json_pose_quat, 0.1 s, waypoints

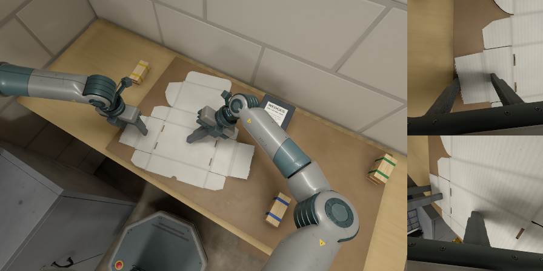R 580 -22 33, -35 56 -75, 6 -78 -62, 0. L 542 196 28, 1 -3 -100, 8 -100 3, 79. Base. Camera 354 -176 764, 33 15 -93, 37 -93 -1
{"right": {"position": [0.580, -0.022, 0.033], "rotation": [0.317, -0.931, -0.088, 0.160], "gripper": 0.000}, "left": {"position": [0.542, 0.196, 0.028], "rotation": [0.013, 0.999, 0.038, 0.003], "gripper": 0.079}, "base": [0.000, 0.000, 0.000]}

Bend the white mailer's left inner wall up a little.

{"right": {"position": [0.581, -0.021, 0.023], "rotation": [0.314, -0.932, -0.087, 0.160]}, "left": {"position": [0.542, 0.192, 0.020], "rotation": [-0.046, 0.998, 0.038, 0.000], "gripper": 0.074}}
